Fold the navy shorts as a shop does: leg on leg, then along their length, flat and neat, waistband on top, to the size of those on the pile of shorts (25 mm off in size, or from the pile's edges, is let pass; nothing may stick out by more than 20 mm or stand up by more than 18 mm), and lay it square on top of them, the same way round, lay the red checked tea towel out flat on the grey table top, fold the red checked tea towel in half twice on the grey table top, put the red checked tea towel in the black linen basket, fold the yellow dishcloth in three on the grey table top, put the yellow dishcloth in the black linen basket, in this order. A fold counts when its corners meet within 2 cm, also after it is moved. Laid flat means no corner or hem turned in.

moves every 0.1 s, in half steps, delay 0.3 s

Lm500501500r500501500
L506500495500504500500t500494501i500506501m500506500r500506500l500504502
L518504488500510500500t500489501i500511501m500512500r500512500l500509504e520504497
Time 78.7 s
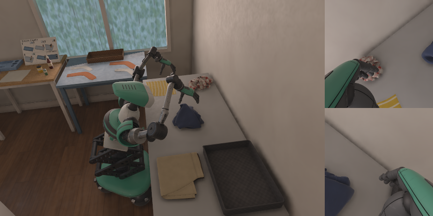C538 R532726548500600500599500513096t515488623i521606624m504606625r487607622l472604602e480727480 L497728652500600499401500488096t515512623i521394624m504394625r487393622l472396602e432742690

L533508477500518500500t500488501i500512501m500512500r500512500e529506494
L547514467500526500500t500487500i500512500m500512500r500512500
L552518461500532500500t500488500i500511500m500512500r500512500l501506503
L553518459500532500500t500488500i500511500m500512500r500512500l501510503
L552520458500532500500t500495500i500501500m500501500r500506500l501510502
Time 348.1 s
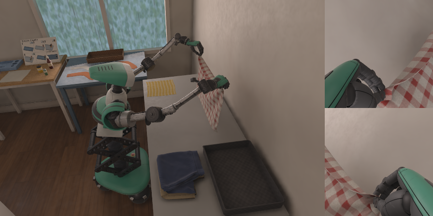C538 R579691531537585538560447560000t515546621i520558625m504555624r487551622l473554609e478708496 L562690652546585473427553543000t515457623i520444625m504444625r487450622l472448609e458711663

hold
hold
hold
hold
hold
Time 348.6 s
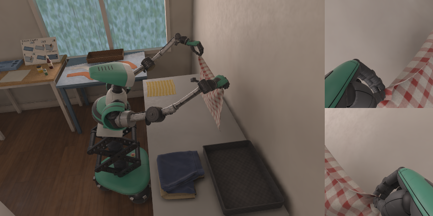C538 R579692531537585538560447560000t515546621i520558625m504555624r487551622l473554609e478708496 L562690652546585473427553543000t515457623i520444625m504444625r487450622l472448609e458711663

hold
hold
hold
hold
hold
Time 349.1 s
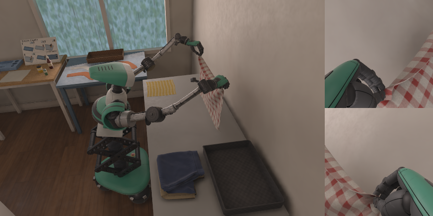C538 R579692531537585538560447560000t515546621i520558625m504555624r487551622l473554609e478708496 L562690652546585473427553543000t515457623i520444625m504444625r487450622l472448609e458711663

hold
hold
hold
hold
hold
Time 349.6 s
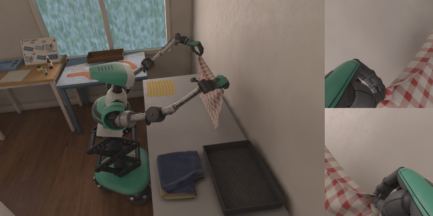C538 R579692531537585538560447560000t515546621i520558625m504555624r487551622l473554609e478708496 L562690652546585473427553543000t515457623i520444625m504444625r487450622l472448609e458711663

hold
hold
hold
hold
hold
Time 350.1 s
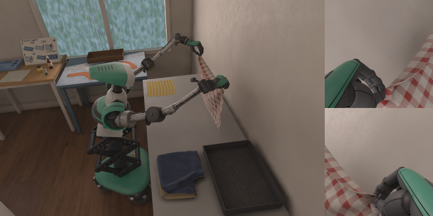C538 R579692531537585538560447560000t515546621i520558625m504555624r487551622l473554609e478708496 L562690652546585473427553543000t515457623i520444625m504444625r487450622l472448609e458711663

hold
hold
hold
hold
hold
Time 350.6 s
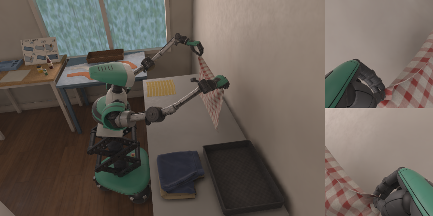C538 R579692531537585538560447560000t515546621i520558625m504555624r487551622l473554609e478708496 L562690652546585473427553543000t515457623i520444625m504444625r487450622l472448609e458711663

hold
hold
hold
hold
hold
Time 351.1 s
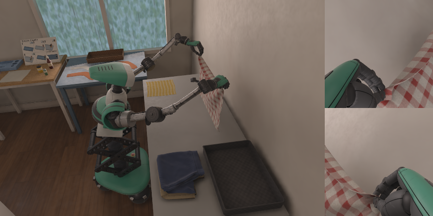C538 R579692531537585538560447560000t515546621i520558625m504555624r487551622l473554609e478708496 L562690652546585473427553543000t515457623i520444625m504444625r487450622l472448609e458711663

hold
hold
hold
hold
hold
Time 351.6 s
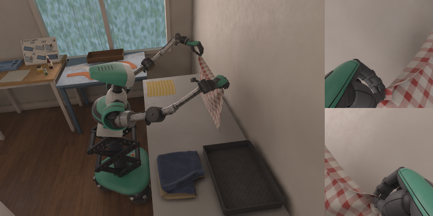C538 R579692531537585538560447560000t515546621i520558625m504555624r487551622l473554609e478708496 L562690652546585473427553543000t515457623i520444625m504444625r487450622l472448609e458711663

hold
hold
hold
hold
R496512499499500502500 L496512499500500503500
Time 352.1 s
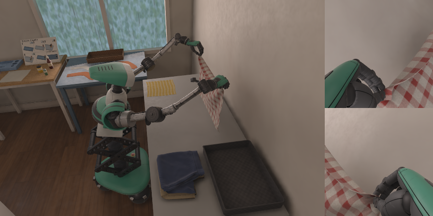C538 R579692531537585538560447560000t515546621i520558625m504555624r487551622l473554609e478708496 L562690652546585473427553543000t515457623i520444625m504444625r487450622l472448609e458711663

R490526500495500504500 L492526497502500504500
R481540499494498505500 L481540496504500508500
R470546498494498508500 L470546494506500509500
R456546496494500508500 L459546493506500509500
R451542497493500507500 L451542493504502508500
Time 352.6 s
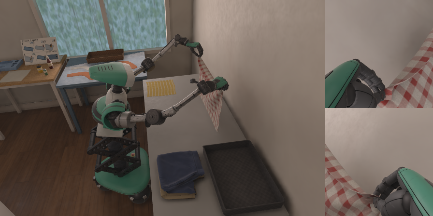C538 R577695531536586535561449561000t515546621i520558625m504555624r487551622l473554609e478711494 L561694651544586474426551544000t515457623i520444625m504444625r487450622l472448609e458714665

R449538496491498509500 L449538493505502511500
R449536496493498510500 L449536493506500512500
R449538496493500510500 L449538493506500512500
R450540494491500509500 L450540494505500511500
R452542495491498509500e470516462 L453540494505502511500
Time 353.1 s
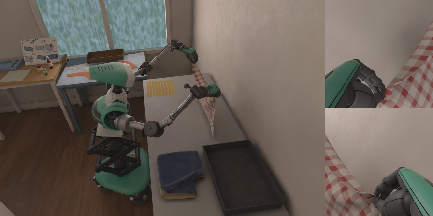C538 R565707529530591530564458565000t515546621i520558625m504555624r487551622l473554609e475723480 L549706650536591479422542546000t515457623i520444625m504444625r487450622l472448609e452726676

R453542497493498510500 L455542495505502511500
R455544495493500510500 L455544495505500511500
R456546496493500507500 L455546495506500509500
R458546497493500507500 L456544493504500508500e463516528
R458546497494500508500 L457546494503500510500e463512525
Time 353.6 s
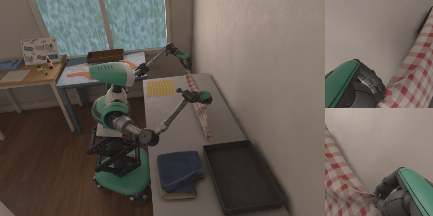C538 R551720527522595522567469567000t515546621i520558625m504555624r487551622l473554609e466730468 L535719648527595484418531548000t515457623i520444625m504444625r487450622l472448609e442735685

R456548496493500510500 L456548496505500511500
R456544496493498507500 L457544494506502509500
R456548496491498509500 L457548494506502509500
R459548496493500510500 L457546494505500511500
R461548497492500511500 L459546496506500512500
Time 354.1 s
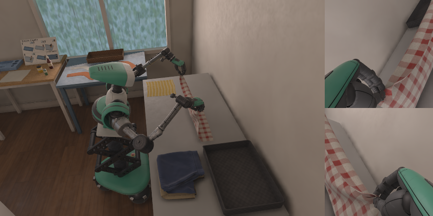C538 R541731526516597516569477569000t515546621i520558625m504555624r487551622l473554609e459733461 L524730646520597488416523549000t515457623i520444625m504444625r487450622l472448609e434738690

R459548496490500510500 L459548496506500512500
R459548496491500509500 L459548493506500512500
R460548498491500509500 L459548493506500512500
R461550497490500510500 L460548494506500512500
R461550497490500510500 L461550497506500512500
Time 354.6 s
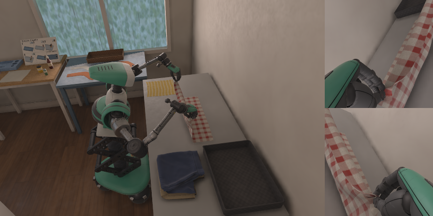C538 R529744525509599509570488570000t515546621i520558625m504555624r487551622l473554609e451735455 L513743645511599494414512550000t515457623i520444625m504444625r487450622l472448609e425741694

R462550498490500510500 L462550495506500512500
R462550498489500512500 L462550495508502513500
R465552497488500514500 L463552493510502514500
R465554497488500514500 L465552495510500517500
R467554499488500514500 L467552494510500517500
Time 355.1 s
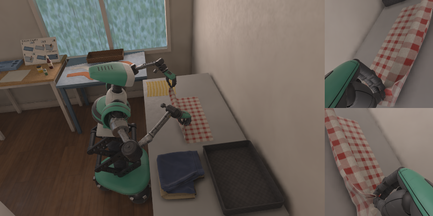C538 R518758524500600500571500571000t515546621i520558625m504555624r487551622l473554609e444736452 L502756644500600500414500551000t515457623i520444625m504444625r487450622l472448609e417741697

R467552499486498512500 L467552494510500517500
R474544499488498511500 L473542496508500513500
R481530499491500509500 L481530499506500509500
R491516499 L490516498504500505500
R497506500499500502500
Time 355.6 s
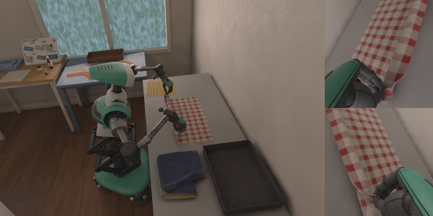C538 R509772522489599488569517570000t515546621i520558625m504555624r487551622l473554609e442737450 L493770642485599509415483550000t515457623i520444625m504444625r487450622l472448609e414742698

R500500500 L500498500
hold
hold
hold
hold
hold
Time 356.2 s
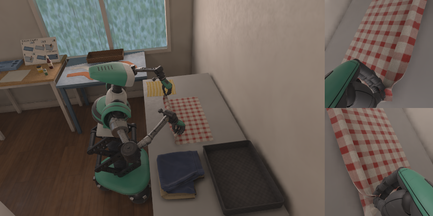C538 R507775522486598485569521570000t515546621i520558625m504555624r487551622l473554609e442737451 L491773642482598511416479550000t515457623i520444625m504444625r487450622l472448609e414743698

B499500500
B490500500
B476500500
L493496500500500500500 B464500500
B463500500
B473500500
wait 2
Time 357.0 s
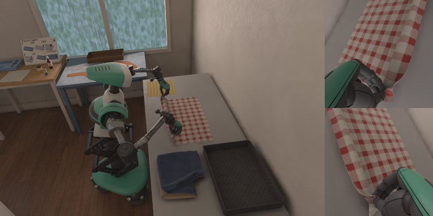C538 R499775521485598485569521570000t515546621i520558625m504555624r487551622l473554609e434737450 L483774641482598511416479550000t515457623i520444625m504444625r487450622l472448609e405743696

hold
hold
hold
hold
hold
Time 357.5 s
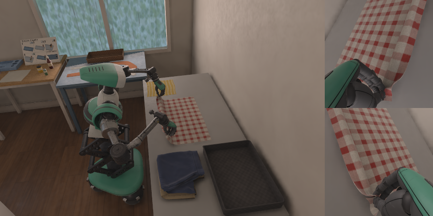C538 R493776520485598485569521570000t515546621i520558625m504555624r487551622l473554609e427737449 L477774640482598511416479550000t515457623i520444625m504444625r487450622l472448609e399743696

L503502500
hold
hold
hold
R497504500 L497506500
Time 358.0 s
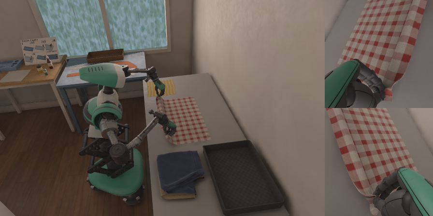C538 R492775520486598485569520570000t515546621i520558625m504555624r487551622l473554609e427737449 L476774640482598511416479550000t515457623i520444625m504444625r487450622l472448609e399743696

R496512499499500502500 L496512499502500501500
R491520499 L493518500
R490524498498500503500 L491524499500500503500
R490526498496500502500 L488526499502500504500
R490526498496500502500 L491526499
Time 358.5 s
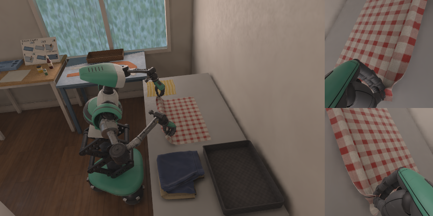C538 R491776520485598485569521570000t515546621i520558625m504555624r487551622l473554609e426737448 L475775640482598511416479550000t515457623i520444625m504444625r487450622l472448609e398743696

R490526498 L491526499
R491526499500500500500 L491526499
R491526499501500498500 L491526499
R491526499 L493526500498500499500
R494522498 L494522501
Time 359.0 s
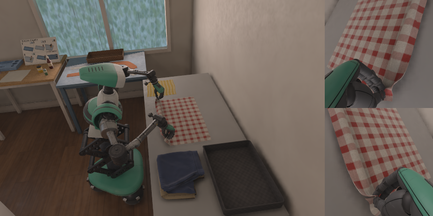C538 R489783519483597483568524569000t515546621i520558625m504555624r487551622l473554609e425738448 L473782640480597512416477550000t515457623i520444625m504444625r487450622l472448609e396743696

R496516499501500498500 L496514502
L497506500
hold
L500500500
hold
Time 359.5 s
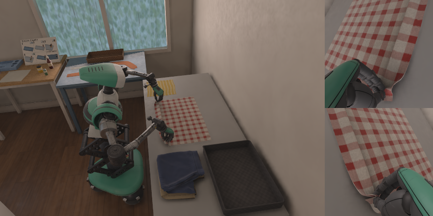C538 R487789519484597484568522569000t515546621i520558625m504555624r487551622l473554609e422738447 L471788640480597511416477550000t515457623i520444625m504444625r487450622l472448609e393743697

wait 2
R496502499501502498500 L496502499500500497500
R494506498504502498500 L491504499496500495500
R491506499505500496500 L488504499496500495500
R488506499505500496500 L488506499496500495500
R490506498503500495500 L490506500497500493500
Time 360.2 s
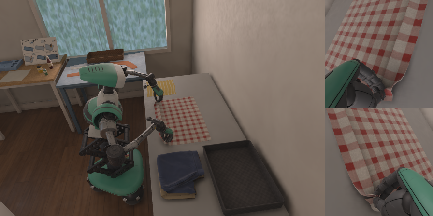C538 R486790519485598485569521569000t515546621i520558625m504555624r487551622l473554609e422737447 L471788639482598511416479550000t515457623i520444625m504444625r487450622l472448609e393743697

R491506499503500495500 L491506499496500495500
L494504498
hold
hold
hold
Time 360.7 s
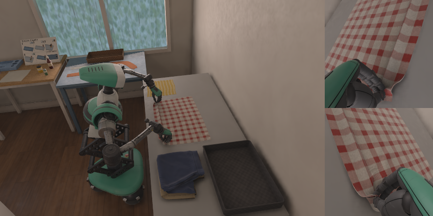C538 R484791519489599489570516570000t515546621i520558625m504555624r487551622l473554609e417735445 L469790639487599508415484550000t515457623i520444625m504444625r487450622l472448609e387739698

hold
hold
L503500500
hold
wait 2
R496504495t502516492i500486494m501496498r500502500l499501500 L495498504t503479490i500514494m500506497r500499500l500498500
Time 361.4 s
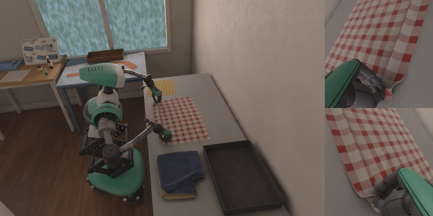C538 R484791519489599489570516570000t516546621i520558625m504555624r487551622l473554609e417735445 L469790639486599508415484550000t515457623i520444625m504444625r487450622l472448609e387739698

R493504490t501506498i500491497m500499499r500504500l499503500 L491494506t502489496i501508497m500504498r500497500l500496500
R491494491t500488503i500504500m500508501r500513501l500508500 L491486506t500507501i501496500m500495500r500490500l500491500
R492480494t499477503i500513500m500515501r500517500l500517500 L492478504t500518502i500487500m500489500r500486500l500484500
R495472497t499472502i500517499m500517500r500518500l500515500 L495472504t500524501i500483499m500483499r500483500l500486500
R497470498t499494501i500501500m500500501r500500499l500502500 L497472500t500505501i500498500m500499500r500498500l500498500
R500470500503498500500t500499500i500499500m500499500r500500499l500501500 L499472502500502497500t500501500i500501500m500501500r500498500l500499500
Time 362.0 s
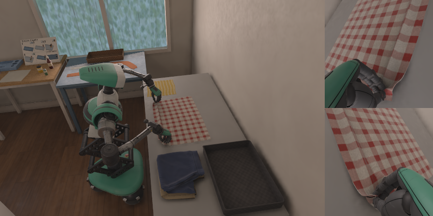C538 R483790518489599489570516570004t516541623i521559625m504559625r487559622l472559609e414733444 L467788640487599508415484550003t515460623i521442625m504441625r487443621l472441609e385736698

R502468501504496498500t500498500i500503500m500503500r500504500l501506500 L502472501498504496500t500502499i500497500m500498500r500495500l500494500
R502470501502494497500t500491500i500510500m500510500r500510500l501511500 L502470501498506496500t500510500i500489500m500489500r500490500l501489500
R502470501501494498500i500508500m500508500r500508500l500509500 L503472502497506498500t500509500i500491500r500490500l500490500
R505470503503494500500t500496500 L506472502498506499500m500495500
R505472506504494498500 L508474503500506497500
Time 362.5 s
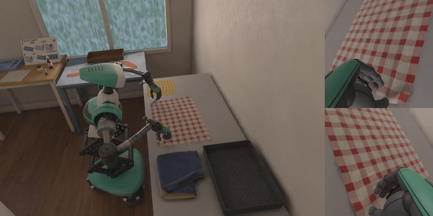C538 R483782518490599490569514571032t515523624i521570625m504570625r487571622l472572610e413731444 L467781640489599507416486552029t515475624i521431625m504431625r487431622l472429610e383734698

R505472506 L509474501498506496500
R507470507502496497500 L509474501497504498500
R509472509502494497500 L510474502497504498500
R509474509504494498500 L512476504498504496500
R510474510504496498500 L515476503500506497500
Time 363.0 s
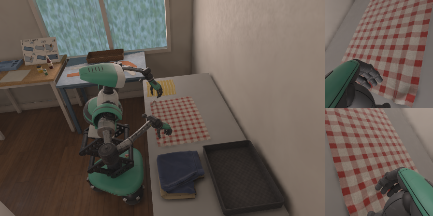C538 R484775519492599492565511575044t515518624i521576625m504576625r487576621l472579610e414731444 L469774641492599506418489557043t515482624i521424625m504424625r487423622l472421610e384734698

R512476511502496497500 L513478502500506497500
R510480510501496498500 L512482504
R505486506 L509488501498502499500
R503492502500498500500 L504492501
hold
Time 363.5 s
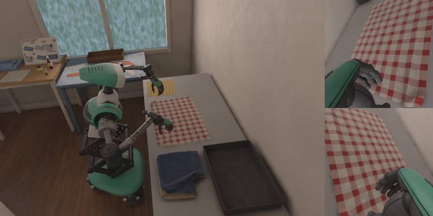C538 R487769521495600494562508578044t515518624i521576625m504576625r487576621l472579610e418733445 L472768641494600505421492561043t515482624i521424625m504424625r487423622l472421610e387736698

hold
L500500500
B501501500
B505508500
B513520500
B521533500
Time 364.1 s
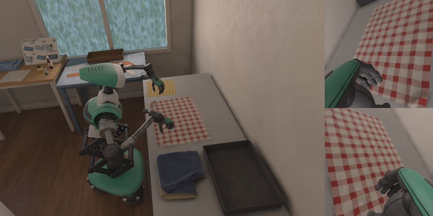C538 R488767522495600494561507579044t515518624i521576625m504576625r487576621l472579610e420733446 L473766642495600504421493561043t515482624i521424625m504424625r487423622l472421610e388736698

B526542500
B528544500
B525540500
B519530500
B510516500
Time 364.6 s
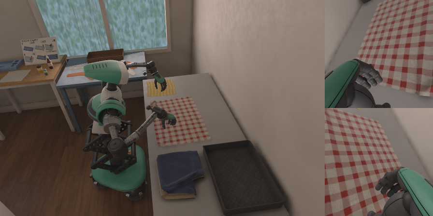C538 R494767535495600495561507579044t515518624i521576625m504576625r487576621l472579610e426733459 L479766655495600505421493561043t515482624i521424625m504424625r487423622l472421610e394736711

hold
hold
hold
hold
hold
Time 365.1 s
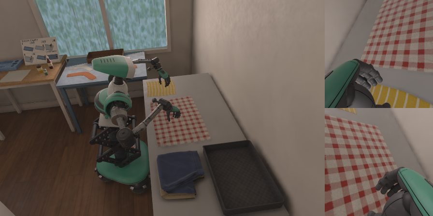C538 R501767551495600494561508579044t515518624i521576625m504576625r487576621l472579610e433734473 L486767670495600504421493561043t515482624i521424625m504424625r487423622l472421610e401736725

hold
hold
hold
hold
hold
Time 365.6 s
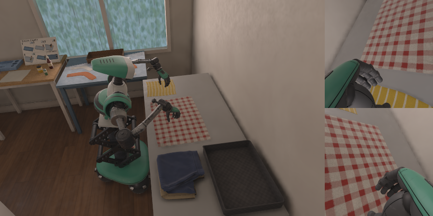C538 R500767550495600494561508579044t515518624i521576625m504576625r487576621l472579610e432733473 L486766669495600504421493561043t515482624i521424625m504424625r487423622l472421610e401736725

R493498517500496500500t500501500i500499500m500499500r500499500l500499500 L513500499500504500500t500499500i500501500m500501500r500501500l500501500
R486498537501492498500 L528500498498508499500
R479498561503486500500 L545500495498512499500
R473498576503482500500 L556500493498516499500
R468500583504480498500 L562500492497518498500
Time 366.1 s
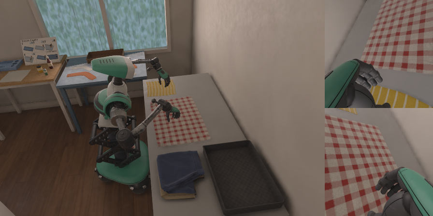C538 R500767551495600494560507580044t515518624i521576625m504576625r487576621l472579610e433734473 L487766669495600505422493562043t515482624i521424625m504424625r487423622l472422610e402737725

R466500583504478498500 L563500491497518498500
R466498583504478498500 L560500488498520496500
R467498582504480498500 L558500487498520496500
R465500581504480498500e557518545 L559500485498518496500
R464500582504480498500e557514548 L558500484498518496500
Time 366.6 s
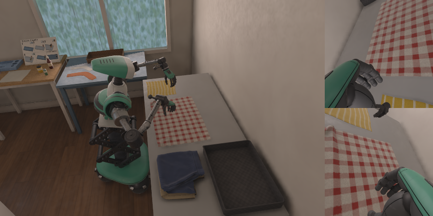C538 R493766570497600497547504588042t515518624i521575625m504575625r487576621l472578610e445740479 L501766667497600502431496573042t515482624i521425625m504425625r487424622l472422610e418746720

R464500582503480500500 L556498483498518496500
R465500581503478500500 L553500484498518499500
R465504581501478498500 L553504481500520500500
R463512579501478498500 L551510477501520498500
R465520578501478498500 L550518474501518498500
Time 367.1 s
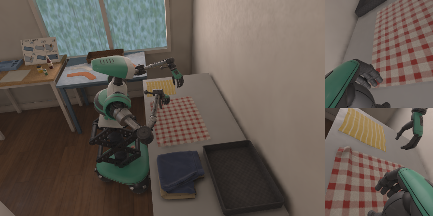C538 R482766594499600499527501596042t515518624i521575625m504575625r487576621l472578610e464746495 L519766663500600500447500585042t515482624i521425625m504425625r487424622l472422610e438750709

R465524578500480500500 L550524474501518498500
R464530575500480500500 L547528475501518498500
R465534573502480501500 L544532472500518500500
R465538571502480501500e518516564 L544532470500518500500
R466538569501480498500 L541534470501518498500
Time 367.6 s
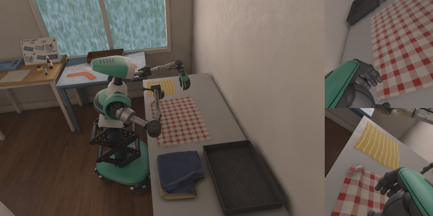C538 R473771615500600499508501600042t515518624i521575625m504575625r487576621l472578610e475751515 L532771657499600500463499593042t515482624i521425625m504425625r487424622l472422610e451749696

R472532556501484498500 L535528475501514498500
R480522539500490500500 L524522483501510498500
R489512519500494500500 L511510491
L502502497
hold
